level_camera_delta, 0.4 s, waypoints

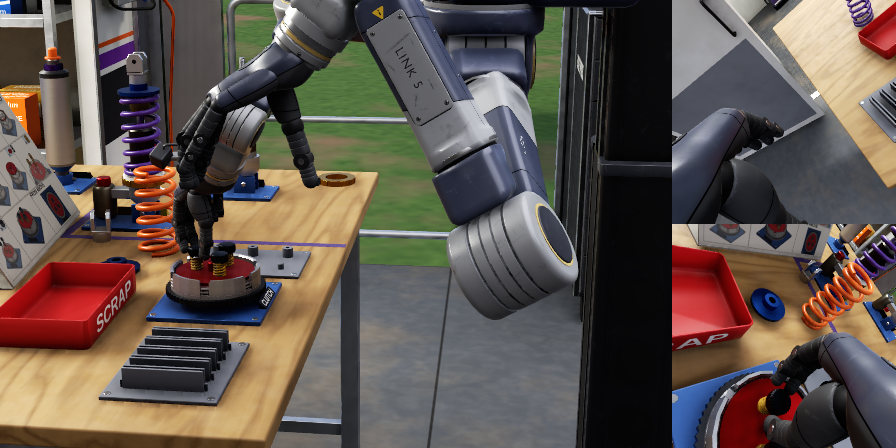R -213 514 1594, 0 100 0, -53 0 85, 28, tips 14 25 124, 24 69 126, 6 68 125, -10 41 58, -22 41 52. L -86 275 1087, 0 100 0, 99 0 -15, 96, tips 15 12 123, 21 -106 124, 4 -106 125, -13 -107 122, -28 -104 102. Base. Camera 603, 0 29 96, 100 1 0

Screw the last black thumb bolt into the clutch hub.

R501500501499398499501t501500500i500501500m500500500r500500506l501499506 L500500500500500500500
